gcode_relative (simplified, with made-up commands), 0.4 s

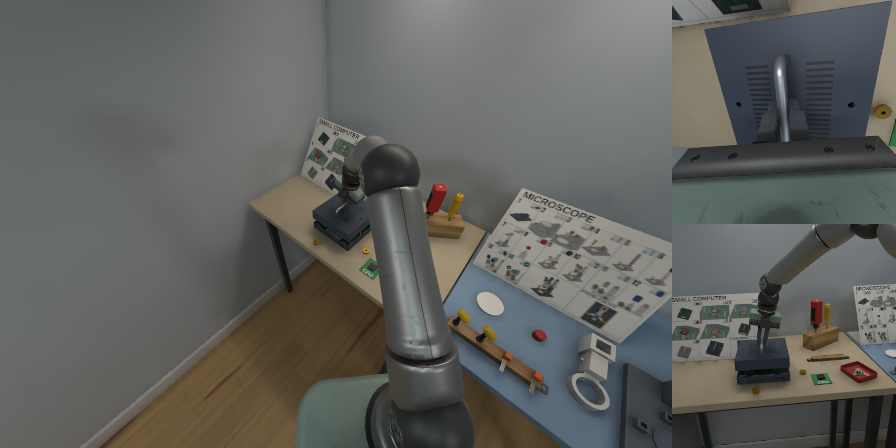R 709 47 123, 22 8 -97, -72 -66 -21, 11. Head -5 46. Camera 14 143 740, 69 -6 -72, -8 -100 0

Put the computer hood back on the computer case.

G91 G1 X0.1 Y-0.2 Z-4.9 A0.0 B0.0 C0.0 S0.0
